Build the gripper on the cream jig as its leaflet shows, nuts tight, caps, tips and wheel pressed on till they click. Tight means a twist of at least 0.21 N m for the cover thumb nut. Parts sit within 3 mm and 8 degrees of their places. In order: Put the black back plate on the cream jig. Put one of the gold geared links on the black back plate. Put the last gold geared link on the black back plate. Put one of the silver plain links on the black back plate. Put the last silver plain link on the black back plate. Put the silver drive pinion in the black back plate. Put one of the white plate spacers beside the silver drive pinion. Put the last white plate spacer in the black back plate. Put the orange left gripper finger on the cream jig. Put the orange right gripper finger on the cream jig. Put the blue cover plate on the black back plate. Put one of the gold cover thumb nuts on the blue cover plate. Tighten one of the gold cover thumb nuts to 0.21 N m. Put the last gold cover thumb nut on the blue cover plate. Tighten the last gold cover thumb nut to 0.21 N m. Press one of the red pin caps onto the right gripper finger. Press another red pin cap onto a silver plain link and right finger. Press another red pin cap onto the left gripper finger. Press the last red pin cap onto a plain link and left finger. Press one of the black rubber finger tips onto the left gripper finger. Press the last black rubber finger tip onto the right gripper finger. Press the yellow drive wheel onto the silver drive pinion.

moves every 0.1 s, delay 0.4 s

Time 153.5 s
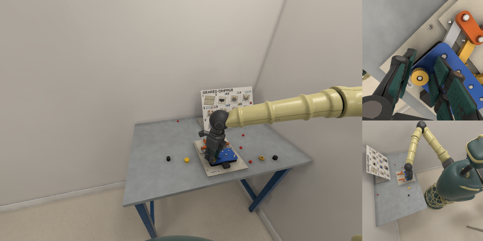C534 R542627354500600500564500577032e646525313

R502500494500448500500
R503500495500449500500
R503500496500450499500e507511498
R504500496500450499500
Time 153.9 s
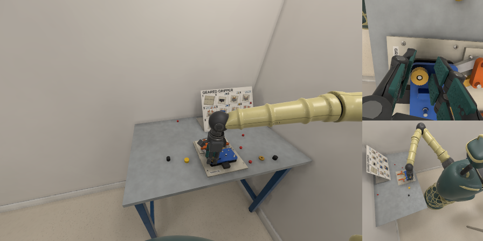C534 R541627352500600500489500599032e649531313

R505500497500450500500
R505499498500449500500
R505500499500449499500
R505500502500453500500e506510497
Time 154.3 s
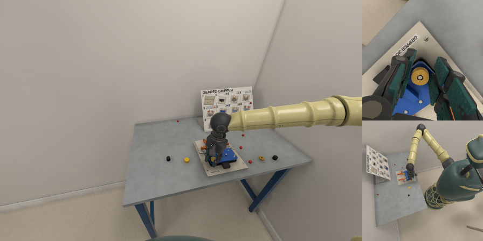C534 R542627350500600500422500563032e652534312

R502500503500471500500e504508499
R501500500500490500500
hold
hold
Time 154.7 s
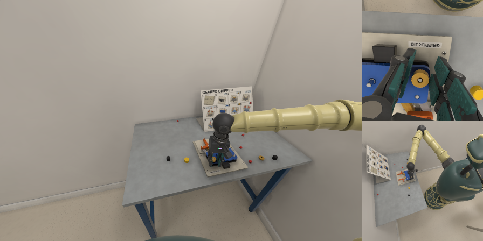C534 R544627348500600500400500491032e655538311

hold
hold
R500500500
hold
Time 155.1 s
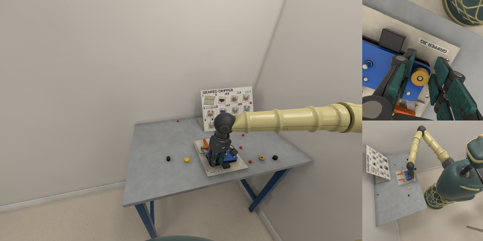C534 R545627349500600500406500466032e656540310

R500501500
hold
hold
hold
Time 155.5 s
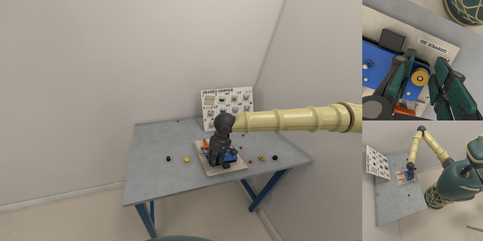C534 R545627349500600500406500466032e656540310

R499499500500500500468
hold
hold
R500500500
R499500500500511500500
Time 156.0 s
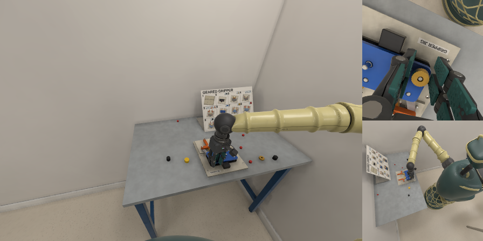C534 R545627349500600500406500466032e656540310

R496500499500532500500
R495500500500546500500
R494500501500550500500e493492504
R494500502500551500500e493493505
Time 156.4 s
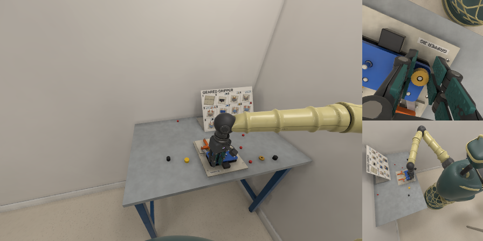C534 R545627349500600500405500468027e656540310

R495500503500551500500e493492504
R496500504500550500500e494491503
R497500505500550500500e493491503
R498500506500551500500e493491503
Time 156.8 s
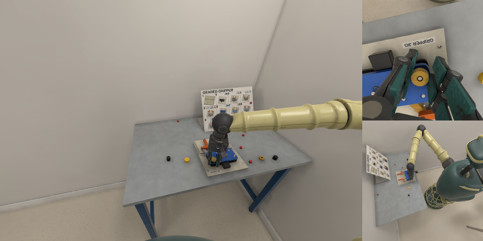C534 R543627349500600500406500534027e654537311

R499500506500552500500
R500500506500553500500
R501500506500553500500
R502500506500553500500
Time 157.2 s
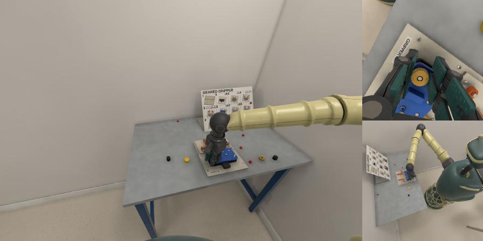C534 R541627351500600500456500590027e650533313

R503500505500553500500e497492498
R504500505500553500500e498494498
R505500504500553500500
R505500503500548500500
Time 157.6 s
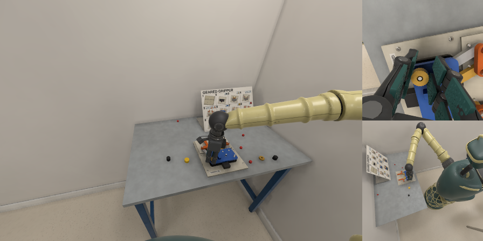C534 R541627353500600500534500594027e648529313

R503500501500529500500
hold
hold
R500500500500500500510
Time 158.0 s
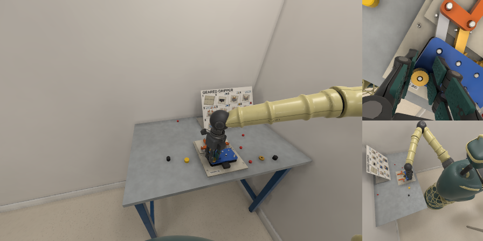C534 R543627355500600500591500541027e646525312

R500500500500500500505
hold
hold
hold
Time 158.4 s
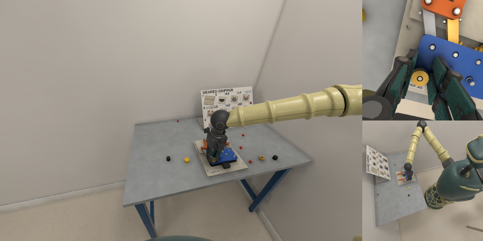C534 R543627356500600500597500525027e646523312

R498499499500486500500
R496499498500464500500
R495500497500451500500
R495500496500447500500e504512504
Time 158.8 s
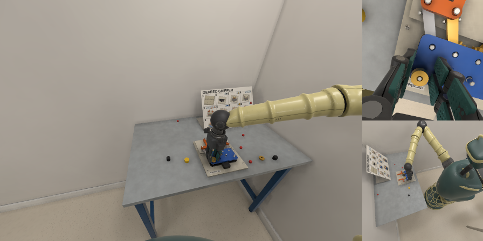C534 R544627356500600500597500525032e646523312

R496500495500447500500e505513503
R497500494500447500500e504511502
R498500494500447500500e504510501
R499500494500447500500e505510500
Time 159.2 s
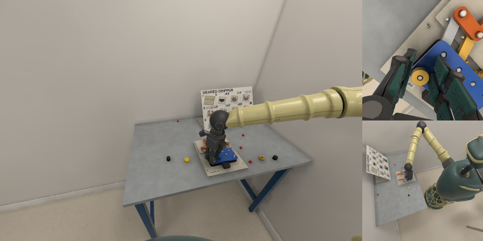C534 R542627355500600500569500572032e646525313

R501501493500447500500e505511499
R502500494500448500500e508510497
R503499495500449500500e507509497
R503500496500450499500e506508498
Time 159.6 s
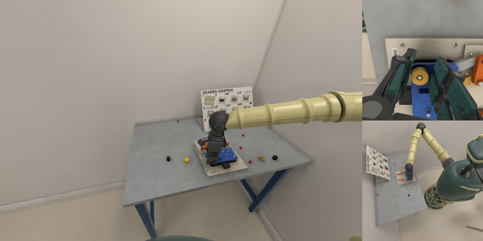C534 R541627352500600500496500600032e648530313

R504500497500450499500e507509497
R505500497500450500500
R505500498500449500500
R505500499500449500500
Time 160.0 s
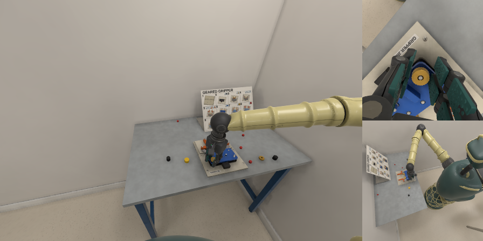C534 R542627350500600500426500567032e651534312

R504500503501456500500
R502501503500475500500
R501500500500492500500
hold
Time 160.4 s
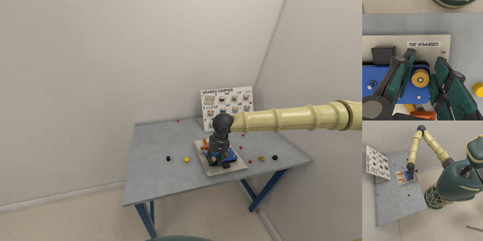C534 R544627348500600500400500497033e654538311

R499499500
hold
R500500500500500500468
hold
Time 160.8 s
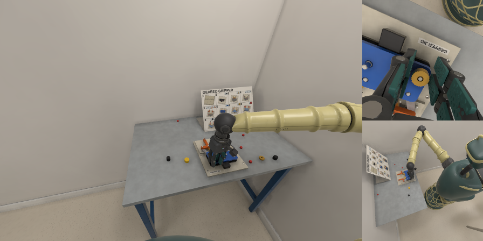C534 R545627349500600500406500466032e656540310

hold
hold
R500500500500501499500
R498500500500516499500e498500503
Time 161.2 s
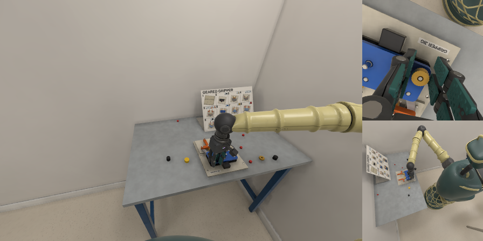C534 R545627349499600500406500466027e656539310

R496500500500536500500
R494500501500547500500
R494500502500551500500
R495500503500551500500
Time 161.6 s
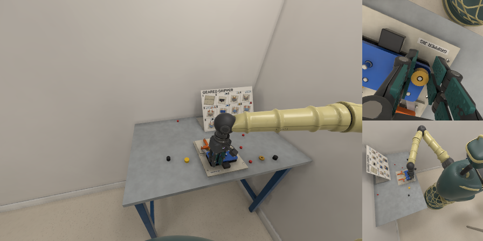C534 R545627349500600500405500469026e656539310

R495500504500551500500e494493504
R496500504500551500500e494494504
R497500505500551500500
R498500506500552500500
